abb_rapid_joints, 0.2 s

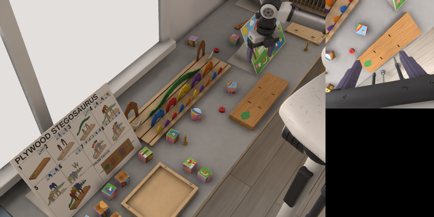R joints 89 111 -72 114 117 -97 45, 602 -177 226, -1 0 -100, -26 -97 0, 82. Torso joints 528. Base. Camera -103 800 1232, 53 -38 -75, -59 -81 -1
MoveAbsJ [88.6,111.2,-71.6,113.7,117.4,-97.5,45.5], vmax, fine, tool0;
g_MoveTo 81.7;
Set_torso [528.2];
Set_base [0.0,0.0,0.0];

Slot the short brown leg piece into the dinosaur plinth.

MoveAbsJ [79.8,112.2,-77.4,105.6,114.9,-95.5,55.5], vmax, fine, tool0;
g_MoveTo 48.9;
Set_base [-0.2,-0.1,0.0];
